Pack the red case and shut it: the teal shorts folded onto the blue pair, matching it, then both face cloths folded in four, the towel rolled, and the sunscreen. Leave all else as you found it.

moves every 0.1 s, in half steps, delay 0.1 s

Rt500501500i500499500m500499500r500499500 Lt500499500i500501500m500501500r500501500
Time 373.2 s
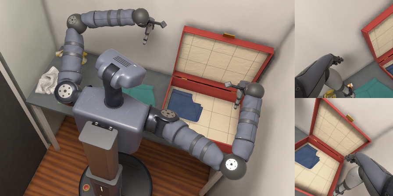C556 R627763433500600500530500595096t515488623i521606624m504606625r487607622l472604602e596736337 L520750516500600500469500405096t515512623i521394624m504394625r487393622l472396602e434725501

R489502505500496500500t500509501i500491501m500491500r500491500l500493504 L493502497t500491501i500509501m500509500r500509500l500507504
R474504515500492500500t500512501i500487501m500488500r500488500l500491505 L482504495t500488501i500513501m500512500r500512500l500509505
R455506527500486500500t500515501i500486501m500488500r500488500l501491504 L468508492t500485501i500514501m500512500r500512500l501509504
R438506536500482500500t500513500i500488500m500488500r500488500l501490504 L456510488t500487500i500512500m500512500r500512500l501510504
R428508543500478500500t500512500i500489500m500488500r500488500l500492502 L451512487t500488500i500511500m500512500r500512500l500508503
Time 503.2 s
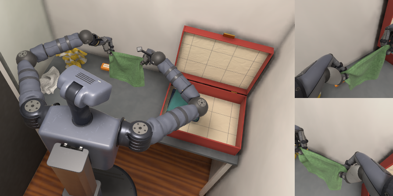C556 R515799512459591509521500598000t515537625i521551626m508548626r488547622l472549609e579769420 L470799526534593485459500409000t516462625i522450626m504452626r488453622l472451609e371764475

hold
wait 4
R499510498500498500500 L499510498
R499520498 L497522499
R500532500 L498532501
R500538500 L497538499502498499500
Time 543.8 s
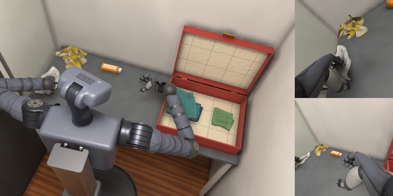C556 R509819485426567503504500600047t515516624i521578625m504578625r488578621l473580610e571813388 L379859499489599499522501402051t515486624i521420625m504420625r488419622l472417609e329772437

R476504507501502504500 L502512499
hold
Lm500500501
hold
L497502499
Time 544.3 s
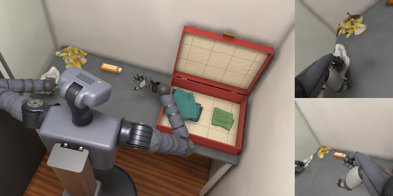C556 R505819486424564504505500600047t515516624i521578625m504578625r488578621l473580610e570815389 L379861499489599499522502402051t515486624i521420625m504420625r488419622l472417609e329773438

L494504499
L493506500
L493508500499500498500
L492508498
Lm500499500
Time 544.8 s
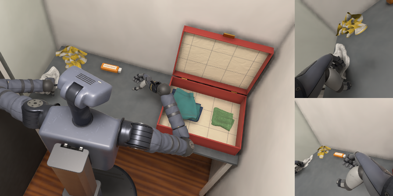C556 R505819486424564504505500600047t515516624i521578625m504578625r488578621l473580610e570815389 L378862499490599500521502402051t515486624i521420625m504420625r488419621l472417609e329773437

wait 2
Lt500495500i500504500m500504500r500505500l500504500
hold
Lt500495500i500504500m500505500r500505500l500504500
L499504498t500496500i500504500m500504500r500505500l500505500
Lt500496500i500504501m500504501r500505500
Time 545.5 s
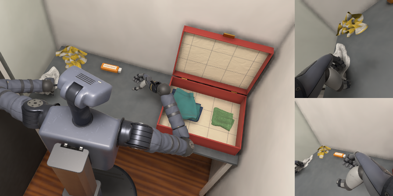C556 R505819486424564504505500600047t515516624i521578625m504578625r488578621l473580610e570815389 L377862499490599500521502402042t515481624i521424625m504424625r488423621l472422609e329773437

Lt500496500i500504501m500504501r500505500l501505500
Lt500496500i500504500m500504500r500505500l501505500
Lt500496500i500506500m500505500r500505500l500505500
Lt500496500i500506500m500505500r500505500l500504500
Lt500496500i500505500m500505500r500505500l500505500
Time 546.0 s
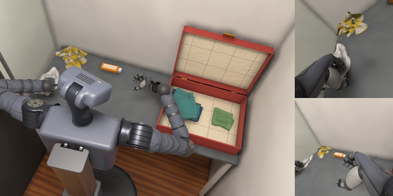C556 R505819486424564504505500600047t515516624i521578625m504578625r488578621l473580610e570815389 L377862499490599500521502402030t515476625i521432626m504430625r488430621l472430609e329772437

Lt500495500i500506500m500505500r500505500l500505500
Lt500495500i500506500m500505500r500505500l500505500
Lt500495500i500506500m500504500r500505500l500505500
Lt500495500i500506500m500504501r500505500l500506500
Lt500495500i500506500m500504501r500505500l500506500
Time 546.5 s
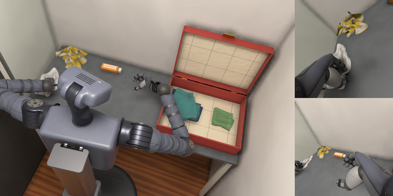C556 R505819486424564504505500600047t515516624i521578625m504578625r488578621l473580610e570815389 L377862499490599499521502402015t515469625i521441626m504436625r488437622l472437609e329772437

Lt500495500i500507500m500505501r500505500l500506500
Lt500495500i500507500m500505500r500505500l500506500
L501504497t500495500i500507499m500506500r500505500l500506500
Lt500494500i500507498m500506500r500505500l500506500
Lt500492499m500506500r500505500l501505500
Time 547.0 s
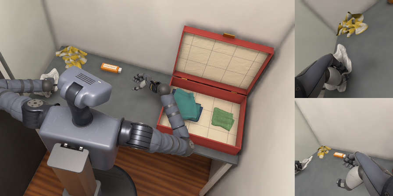C556 R505819486424564504505500600047t515516624i521578625m504578625r488578621l473580610e570815389 L377862499490599499521502402003t515464625i521448626m504444626r488444622l472447610e329772437

Lt500497499i500504499m500506500r500505500
Lm500507499r500506500
Lt500488496i499507497m501503498r500506500
L499504498t502474491i498513495m501505496
Lt503463484i498518492m501508495
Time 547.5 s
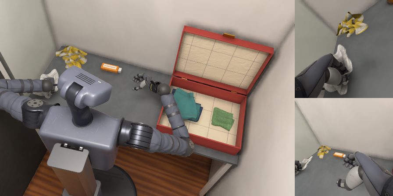C556 R505819486424564504505500600047t515516624i521578625m504578625r488578621l473580610e570815389 L377862499490599499521502402001t515465626i521450626m504448626r487451622l473451610e329772437

Lt504461482i498519491
Li499520491
hold
hold
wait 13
L502492499499502498500
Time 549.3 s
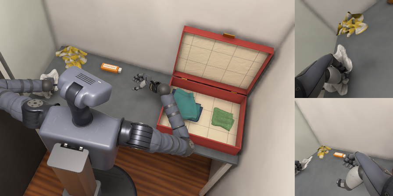C556 R505819486424564504505500600047t515516624i521578625m504578625r488578621l473580610e570815389 L377862499490599499521501402000t515460625i520448626m504447625r487452622l473451610e329772437

L503482501499504496500
L506470501501504494500m501510495
L506460501501504494500
L507454500500506493500
L507452503500506493500
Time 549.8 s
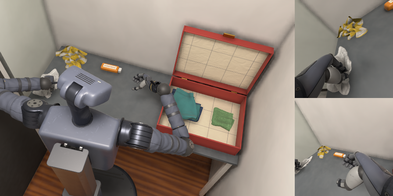C556 R505819486424564504505500600047t515516624i521578625m504578625r488578621l473580610e570815389 L378854499494600499518501402000t515460625i520448626m504447626r487453622l473451610e326769432

L507454503500506493500
L507456503500506493500
L506464501499506496500
L504474499499504496500
L500486500
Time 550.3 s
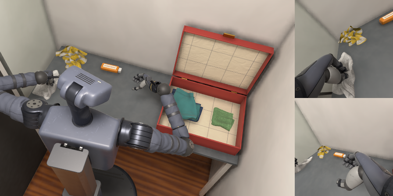C556 R505819486424564504505500600047t515516624i521578625m504578625r488578621l473580610e570815389 L380843499499600499512500401000t515460625i520448626m504447626r487453622l473451610e324765428

L500496500
hold
hold
L508486504500502500500
L514470507500506500500
L525452512501508502500
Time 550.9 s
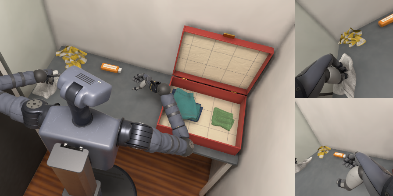C556 R505819486424564504505500600047t515516624i521578625m504578625r488578621l473580610e570815389 L381841500500600499512499401000t515460625i520448626m504447626r487453622l473451610e324765428

L532440515501510502500
L535436517500510500500
L537438516500510500500
L540440514500512500500
L542440513500512500500
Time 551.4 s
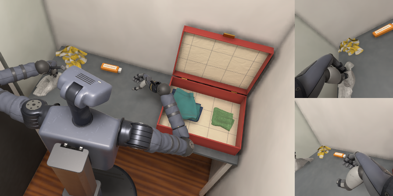C556 R505819486424564504505500600047t515516624i521578625m504578625r488578621l473580610e570815389 L390824504500600500502500400000t514460625i520448626m504447626r487453622l473451610e326763433

L542442513500510500500e514486532
L542444513500510500500
L544448512502510499500
L544452509500510500500
L547452510500510500500
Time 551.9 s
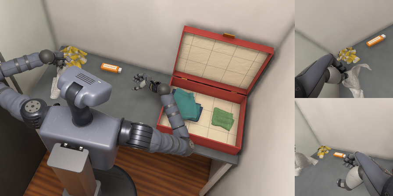C556 R505819486424564504505500600047t515516624i521578625m504578625r488578621l473580610e570815389 L402809507500600500492500400000t514460625i520448626m504447626r487453622l473451610e331760442

L549452509500508500500
L550454507500508500500
L553454508500508500500
L555456507500506500500
L555456504502506499500
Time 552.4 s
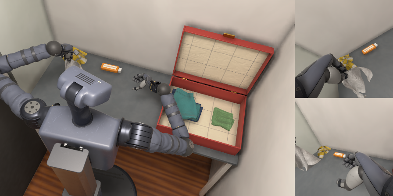C556 R505819486424564504505500600047t515516624i521578625m504578625r488578621l473580610e570815389 L416796510500600500484500401000t514460625i520448626m504447626r487453622l473451610e339757454

L559458502502508499500e540480538
L562460503500508500500e545472540
L563460501500508500500e547476539
L563462501500508500500
L565464500500508500500
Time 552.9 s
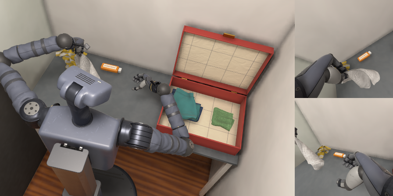C556 R505819486424564504505500600047t515516624i521578625m504578625r488578621l473580610e570815389 L433785510500600501477500403000t514460625i520448626m504446626r487453622l473451610e352751464

L567464499500506500500
L568466498500506500500
L568470498500508500500
L557476499
L539484498502504499500e534480511
